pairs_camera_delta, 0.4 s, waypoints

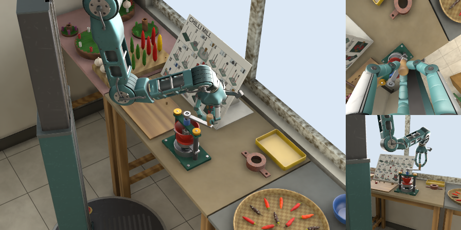R 130 8 1992, -2 72 69, -60 55 -58, 17, tips 0 -17 151, 14 8 152, -15 9 152. Base. Camera 1590, 0 -73 -68

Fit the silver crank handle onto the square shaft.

position x=+0 y=+6 z=+6 rotation rx=-0.5 ry=+0.7 rz=+0.0 grip=-14 thumb thumb_x=+0 thumb_y=+24 thumb_z=-15 index index_x=-30 index_y=-16 index_z=-22 middle middle_x=+31 middle_y=-18 middle_z=-24 | base forward=+0 left=+0 turn_left=+0.0
